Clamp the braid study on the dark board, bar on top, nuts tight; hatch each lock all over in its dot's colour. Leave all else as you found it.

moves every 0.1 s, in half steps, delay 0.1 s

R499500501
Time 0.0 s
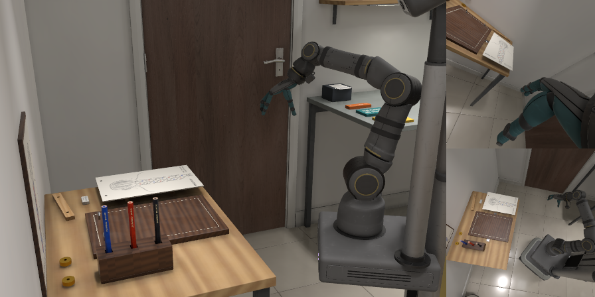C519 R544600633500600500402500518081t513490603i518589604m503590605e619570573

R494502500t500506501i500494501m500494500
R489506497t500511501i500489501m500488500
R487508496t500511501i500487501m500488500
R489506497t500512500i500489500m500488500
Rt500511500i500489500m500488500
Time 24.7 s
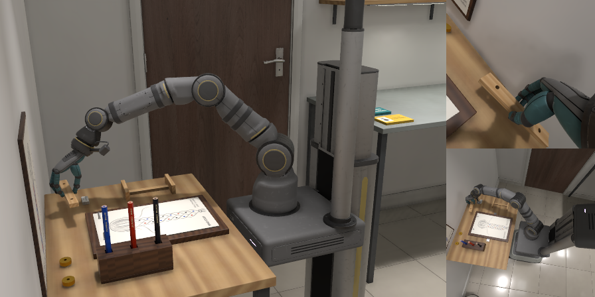C519 R393635558499600500410499456021t513523604i518556605m503557605e491567579

R616500373500514497500
R607500381500512497500
R593502396499512499500
R566514427
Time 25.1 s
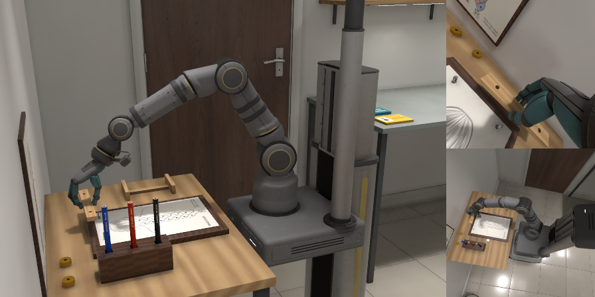C519 R411634538500600500407500463021t513523604i518556605m503557605e504557569

R540526456500506500500
R518526481
hold
hold
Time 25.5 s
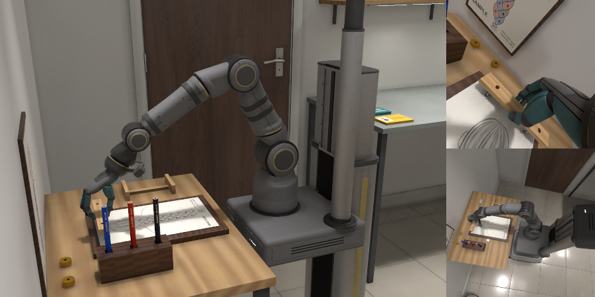C519 R420637529500600500406500467021t513523604i518556605m503557605e509555564

R499500501
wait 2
R499500501
R500504503500498500500
R500508503
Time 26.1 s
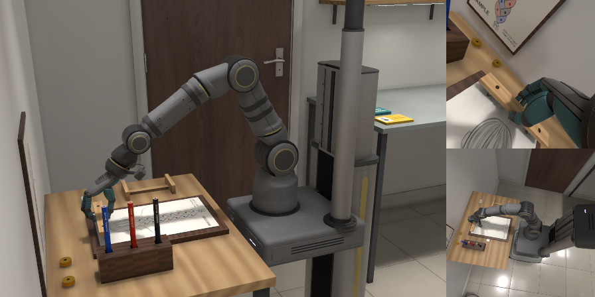C519 R420638528500600500406500467021t513523604i518556605m503557605e509555564

R501510501
R500514500
R500518500
R500522500
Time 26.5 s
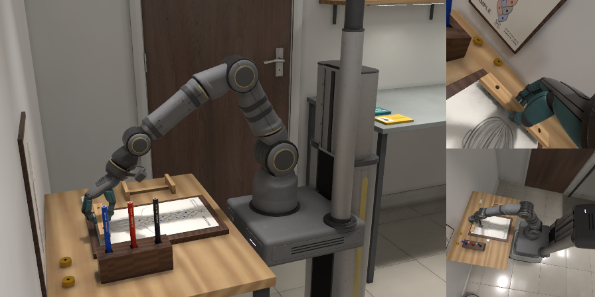C519 R420640529500600500406500466021t513523604i518556605m503557605e509556564

R500524500t500505499i499497499
R500520500t500502500i500499500m500499500
R499514501t500499500i500501500m500501500
R499508501t500499500i500501500m500502500
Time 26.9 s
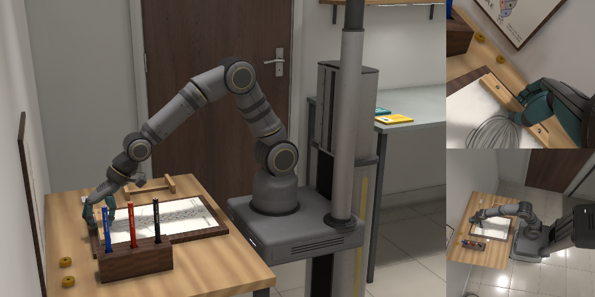C519 R420644528500600500406500466022t513523605i518557605m503557606e507556564

Rt500498500i500502500m500502500
Rt500498500i500503500m500503500
Rt500496500i500504500m500504500
Rt500496500
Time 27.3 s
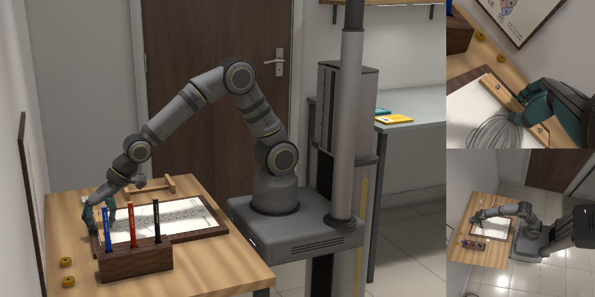C519 R420644529500600500406500466026t513521605i518559605m503560606e507557563

hold
Rt500498500
R500486500500498500500
R499468499500494500500
R491452483501476501500t500498500i500502500m500501500
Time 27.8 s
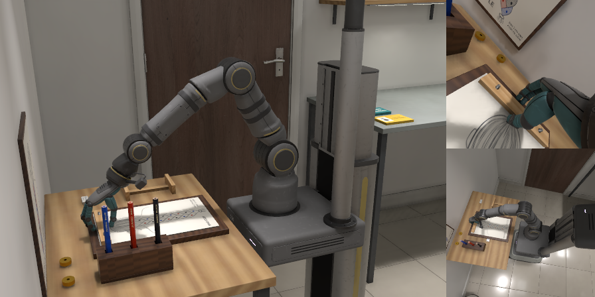C519 R420644528500600500406500466032t512517605i518562605m503562606e507557564

R481446459504452504500
R469460428507422504500
R461476403509400508500
R455490386507388510500
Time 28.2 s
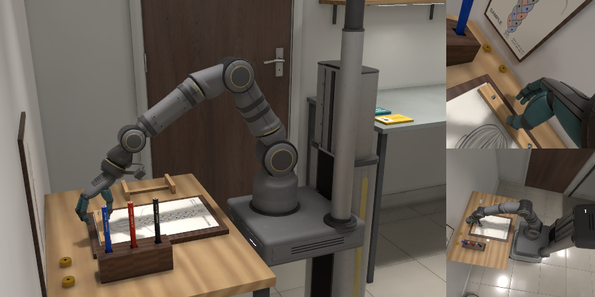C519 R418637523498600502415500448035t512516605i518564605m503563606e505557567

R450494379506382511500
R452502386504386510500
R456510399503396511500
R468526430502420510500
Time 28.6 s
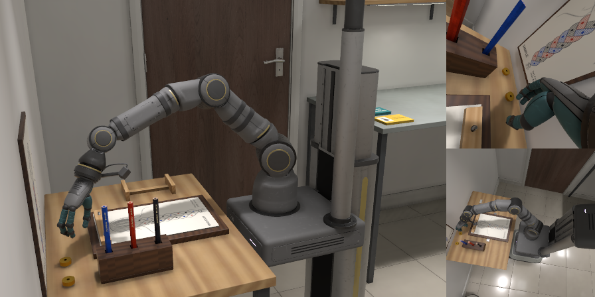C519 R411635505491600504461500408036t512515605i518564605m503563606e487570567

R481538459500448508500
R493536485
R499524496
hold
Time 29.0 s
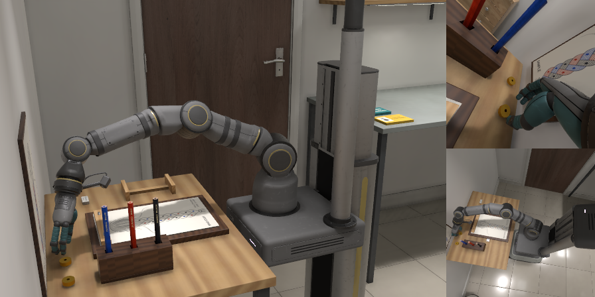C519 R407640496486599501497500400036t512515605i518564605m503563606e478586562

R499502501500500500500
hold
hold
hold
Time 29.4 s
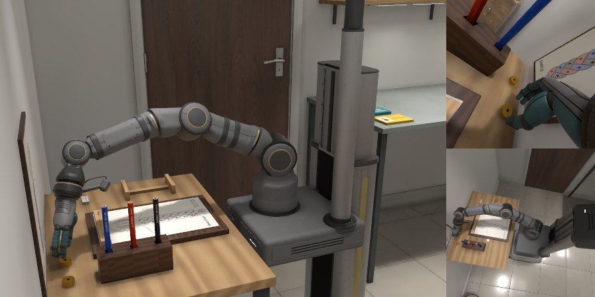C519 R406642496486599500498500400036t512515605i518564605m503563606e477587562

R500514500
R500530500t500503500i500497500m500497500
R500542500t500506500i500495500m500494500
R500542503
R500528503t500505500i500495500m500494500
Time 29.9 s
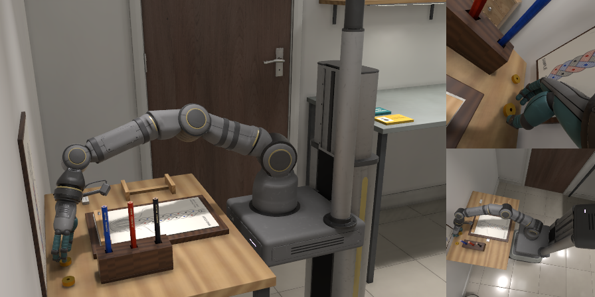C519 R406645495486599501498500400031t512518605i518561605m503561606e477588562

R501516501t500504500i500495500m500494500
R500506500t500504500i500495500m500494500
Rt500501500i500499500m500499499
Rt501505499i500498500m500499499
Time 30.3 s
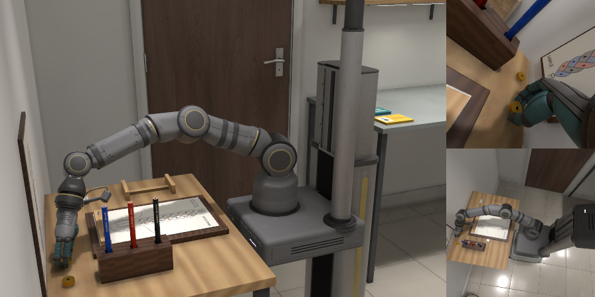C519 R406649496486599500498500400022t512521605i518556605m503555606e476589562

Rt501510497i499496498m500498498
Rt501512497i499494498m500496499
hold
Ri500492498m501495499
hold
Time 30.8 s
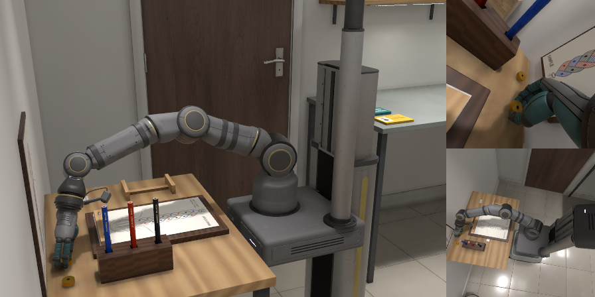C519 R406649496486599501498500400020t513523604i517556605m503554605e476589562

hold
R500478500
R501456504
R512430525
